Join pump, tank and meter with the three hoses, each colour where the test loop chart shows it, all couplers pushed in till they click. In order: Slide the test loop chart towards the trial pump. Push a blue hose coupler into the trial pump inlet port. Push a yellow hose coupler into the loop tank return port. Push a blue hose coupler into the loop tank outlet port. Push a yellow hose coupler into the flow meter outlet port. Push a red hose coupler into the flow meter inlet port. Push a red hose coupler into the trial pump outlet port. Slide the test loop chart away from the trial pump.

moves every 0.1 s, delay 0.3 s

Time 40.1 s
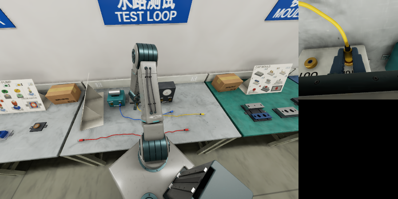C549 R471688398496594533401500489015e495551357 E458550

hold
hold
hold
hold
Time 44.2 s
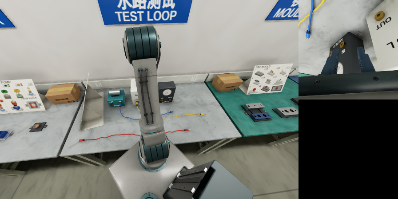C550 R511662393533587538426499567037e494532333 E458550

R526519502512512505500e526513523
R530520500513507508500e542514523
R536521496510503510500e551513518
R541523489503500511500e558512511
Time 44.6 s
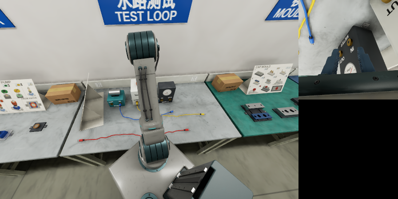C550 R520669394538582542442486580037e498537342 E458550

R543522485494500508500
R542519483487502505500
R535515485483505502500
R528512487482507500500
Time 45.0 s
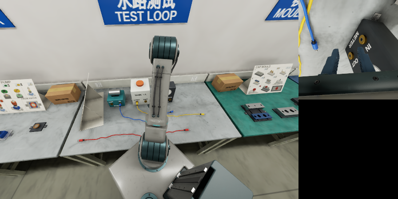C550 R537679390528586543447476582037e518542347 E458550

R523509490484508500500
R520507492487509500500
R518504494491509500500
R517502496495508499500
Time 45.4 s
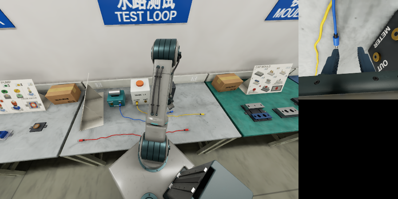C550 R548684386530593522454494589037e512545352 E458550

R513501498498506499500
R507501499
R502500500500501500500
hold
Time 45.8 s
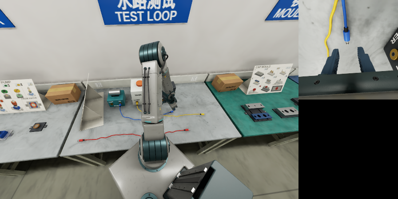C550 R555685384532594510465502594037e503551357 E458550

hold
R496510498501500500500
R492519497
R492523497501500500500
R493521499
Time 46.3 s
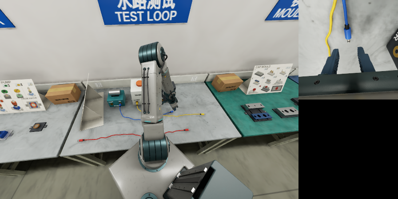C550 R555685384532594510465501594037e504551357 E458550

R496519499501500500500
R499516500
R501513500
R502509500
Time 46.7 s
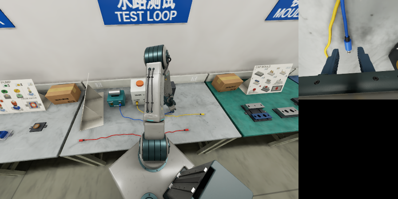C550 R552695383532594512465500594037e510556361 E458550

R501506501
R502504501
hold
R501502500
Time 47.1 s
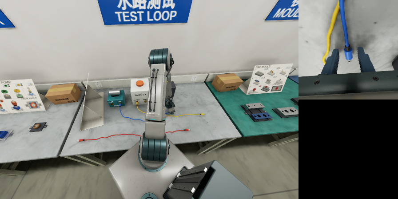C550 R552699383532594512465500594037e514559363 E458550

R501502500500500500464
hold
hold
hold
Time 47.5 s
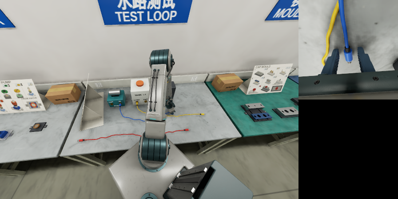C550 R553700383532594512466500594037e514560363 E458550

hold
hold
R497490500
R494478499500498500500
R488469499500493499500
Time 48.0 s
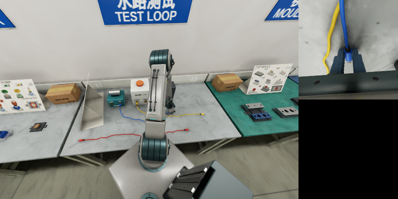C550 R553700383532594511466500594015e514560364 E458550

R481469501500487499500
R476474504501483499500
R473481505501481499500
R471489505501481499500
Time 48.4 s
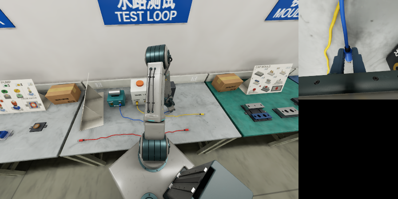C550 R548689383532594515457500590015e508551357 E458550

R470494505500481499500
R469497506500481499500
R468498506500481500500
R468498506501481500500
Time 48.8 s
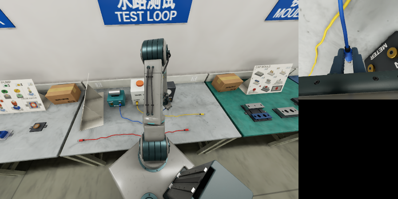C550 R537684384528593524435500576015e505544351 E458550

R468499505501481500500
R468500505501481500500
R468500505500481500500
R468500505500481500500
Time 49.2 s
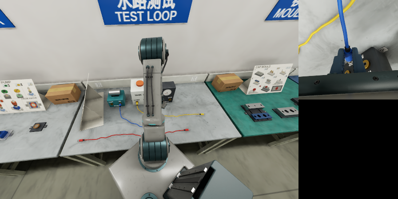C550 R522683387520593532415500552015e503543349 E458550

R468500505501481500500
R468501505501481500500
R468502505501481500500
R470504505501481500500
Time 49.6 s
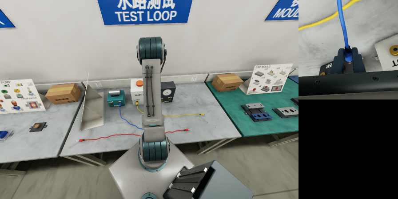C550 R511683389512592536405500531015e502543349 E458550

R473505504500483500500
R478507503500485500500
R481508503500487500500
R487508502500490500500
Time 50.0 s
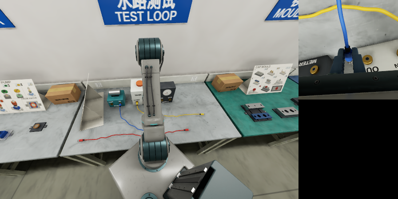C550 R499685391502592539400500505015e500544350 E458550

R491507501500493501500
R495504500
hold
R500500500
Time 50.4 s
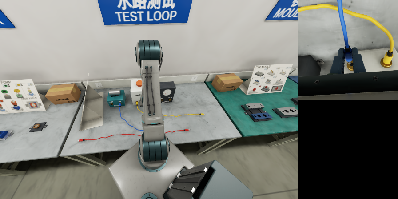C550 R493688391496592539400500490015e500547353 E458550

hold
R501500500500499500500
R501500502500499499500
R501500504
R500500505
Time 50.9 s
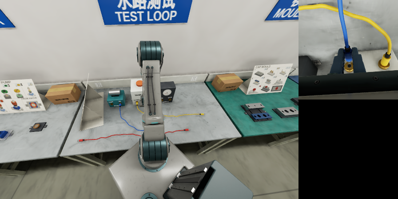C550 R492688391495592539401500490015e501547354 E458550

R500500505
R500500506
R500500506
R499500506
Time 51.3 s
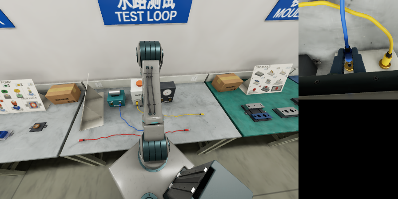C550 R492688393496592539401500489015e500548354 E458550

R499500506
R499500506
R500500506
R499500507
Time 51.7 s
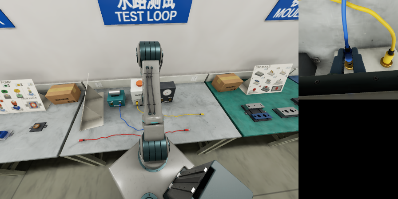C550 R492688396496592539401500489015e500548354 E458550

R499500509501500500500
R499500508
R499500509
R499500508501500500500
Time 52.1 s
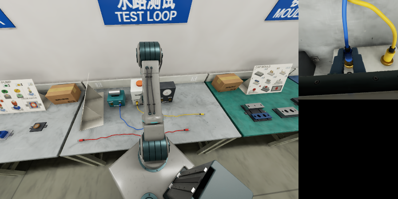C550 R492688397496592539401500489015e500548355 E458550

R499500510502500500500
R499500511
R499500512
R499500514
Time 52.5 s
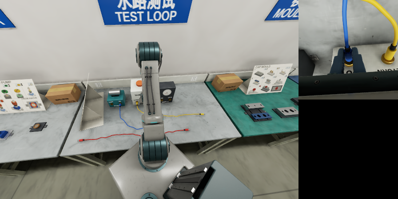C550 R492688399496592539401501489015e499549355 E458550

R498500516503500501500
R499499514
R499499516
R498499518
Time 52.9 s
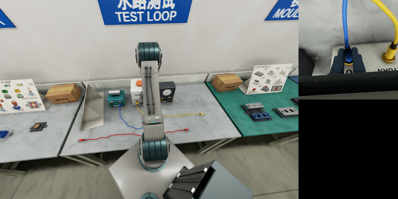C550 R492688400496592539401501489015e499549356 E458550

R500501502500500500500
hold
hold
hold
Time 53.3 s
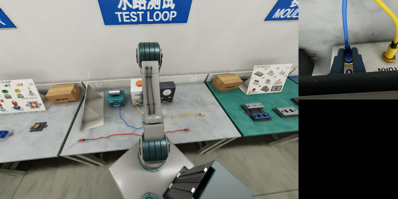C550 R492688400496593537401500489015e499549356 E458550

hold
hold
R500501498
R500501495
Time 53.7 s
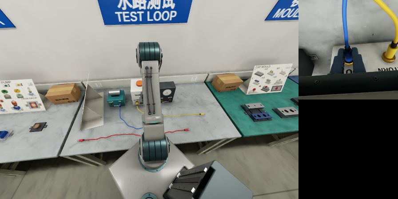C550 R492688400496592538401500489015e500549355 E458550

R501501494
hold
hold
hold
hold
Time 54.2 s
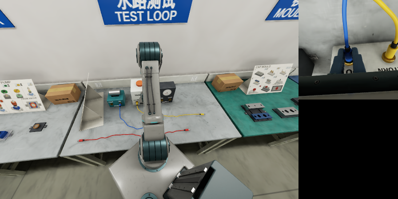C550 R492688399496592539401500489015e500549355 E458550

R500501496498500500521
R500499498
R501491494
R504481490499501500500
R514473485500504500500
R525476486500508500500
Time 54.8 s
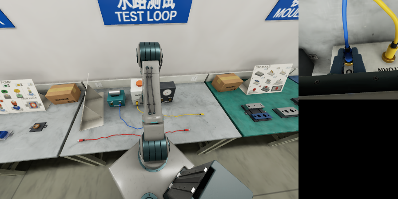C550 R492688399495592538401500489015e500548354 E458550

R538486489499513499500
R548493490499516499500
R554497490499518500500
R557500491499519500500
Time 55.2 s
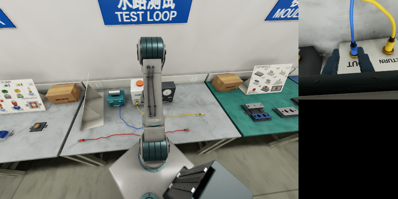C550 R501679394500593538400500499036e504540346 E458550

R558502492499519500500
R558503492500519500500
R558503492500519500500
R558503492499519499500
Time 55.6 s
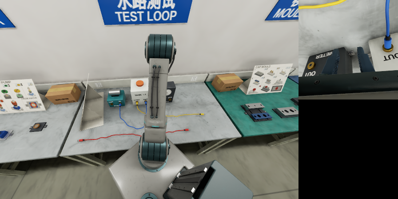C550 R524678391509593536403500525036e513539344 E458550

R557503493499519499500
R557503493499520500500
R557504492500520500500
R557503492500519500500
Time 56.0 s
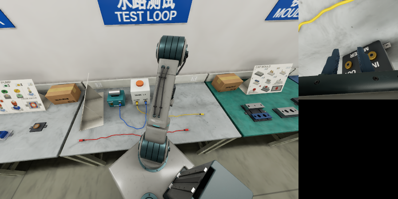C550 R544679388518593532412501547036e523541345 E458550

R556503492499519500500
R557503491499519500500
R557504492500519500500
R556504491500519500500
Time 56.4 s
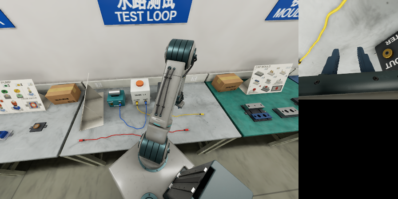C550 R570681385526594524430501572036e532545346 E458550

R556503491500519500500
R556503492500519500500
R555503492500519500500
R552503492499518500500
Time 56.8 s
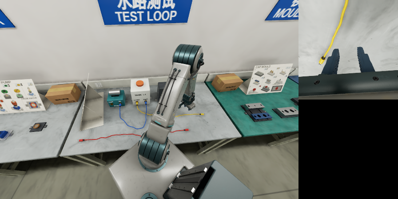C550 R594683381531594516452501588036e540550348 E458550

R546503493500516500500
R539502494500514500500
R532502495500511500500
R524501497500508500500
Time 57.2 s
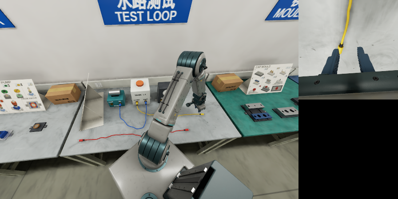C550 R613684379533594508473502596036e546559352 E458550

R513501498
hold
R500499500500500499500
hold
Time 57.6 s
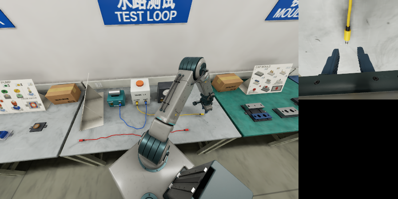C550 R625685377534594503488501599036e550564354 E458550

hold
R495510500500504500500
R491519500501507500500
R488524501501508500500
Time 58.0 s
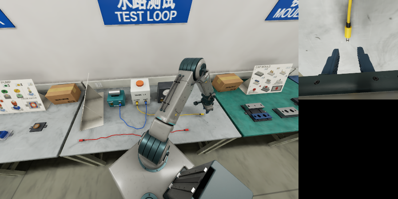C550 R625685377534594503488501599036e550564354 E458550

R490522500501507500500
R494520500500505500500
R498517500500504500500
R501513500
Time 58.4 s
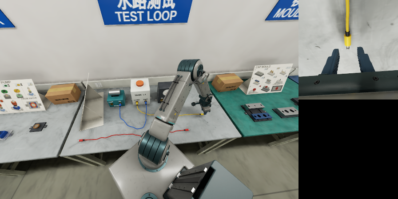C550 R622692377534594501497500600036e548570358 E458550

R502509500
R502506500
R501504500
R501502500
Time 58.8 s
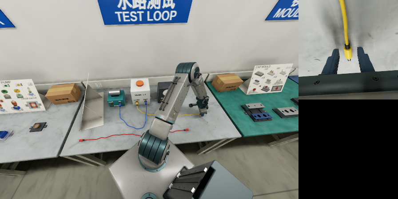C550 R621698377534594499502500600036e549575360 E458550

R501502500
hold
hold
R500501500500500500464
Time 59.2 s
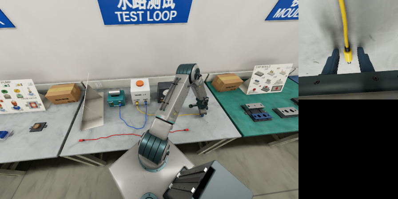C550 R622700377534594499501500600036e550576361 E458550

hold
hold
hold
hold
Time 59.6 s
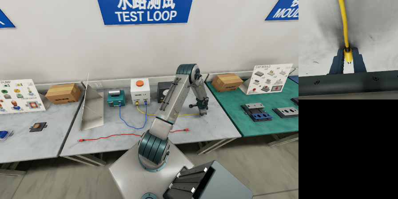C550 R622700377534594499501500600015e549576361 E458550

hold
R497489500500499500500
R493477501500497500500
R486468504500492500500
R480469506500486500500
R477475508500482500500
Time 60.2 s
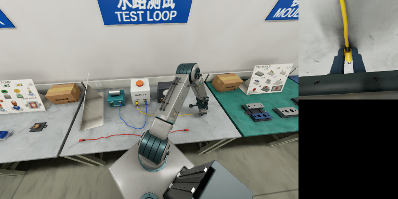C550 R620696377534594500500500600015e548572359 E458550

R476482508500480500500
R473489509500480500500
R472493510500480500500
R471496510500480500500
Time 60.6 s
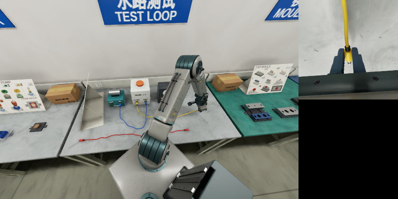C550 R612685380534594508477500597015e545559353 E458550

R471497510500480500500
R471498509500480501500
R470499510500480501500
R471499509500480500500
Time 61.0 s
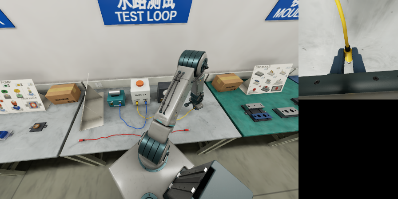C550 R598683385530594518447500585015e545553347 E458550

R470500509500480500500
R470500510500481500500
R470500510500481501500
R469500509500480501500
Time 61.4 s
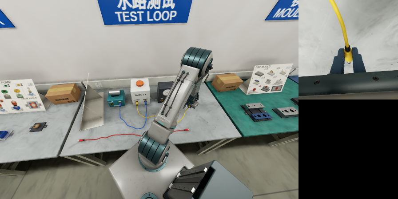C550 R588683388524594525428500569015e546549343 E458550

R469500509500480500500
R470500509500480500500
R470501509500480500500
R471502508500480501500
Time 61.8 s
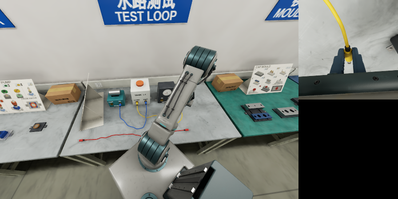C550 R575683392516594531411500546015e547548340 E458550

R471503508500480501500
R471504508500481500500
R473506507500482500500
R477508506499484500500
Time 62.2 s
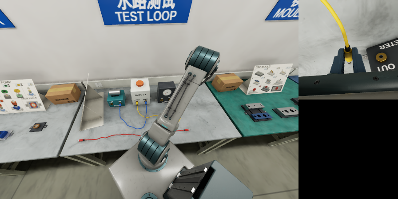C550 R563684395506594534402500520015e550548339 E458550

R482509505499486500500
R486508504500489500500
R490507502500492500500
R495504501
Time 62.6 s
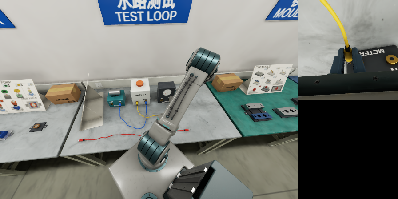C550 R554686398499594534400500496015e551551341 E458550

hold
hold
hold
hold
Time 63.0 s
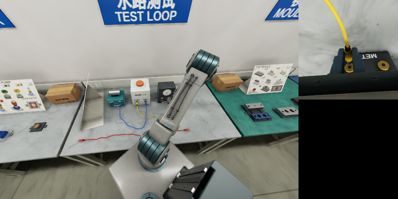C550 R551688398496594534401500489015e552553342 E458550

hold
hold
R500500501
R501499503
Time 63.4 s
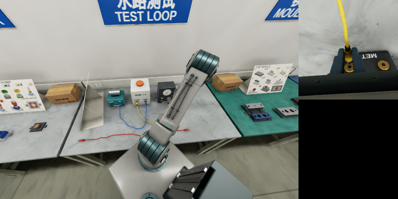C550 R551688398497594534401500489015e552553342 E458550

R500499505500499501500
R500499506
R500500506500500500500
R499500506
R498500506
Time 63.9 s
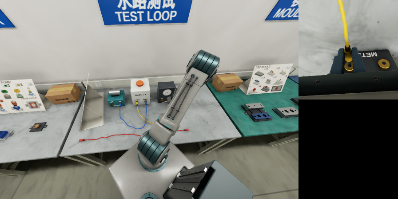C550 R551688400495594534401499488015e553553342 E458550

R499500506
R500500506
R500500506
R500500507501500500500
